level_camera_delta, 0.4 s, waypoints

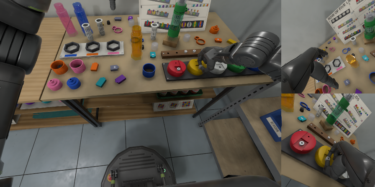R 282 391 370, -1 100 6, -10 -6 99, 3, tips 18 33 106, 19 59 108, 7 45 65, -10 42 58, -22 41 52. L -83 156 439, 0 100 0, 10 0 -99, 96, tips 15 12 123, 21 -106 124, 4 -106 125, -13 -107 122, -28 -104 102. Base. Camera 1234, 2 86 50, 100 -2 0

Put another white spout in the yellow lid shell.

R500503500500500500501t500499500i500501500m500500500r500499500l501499501 L500500500 B500500500
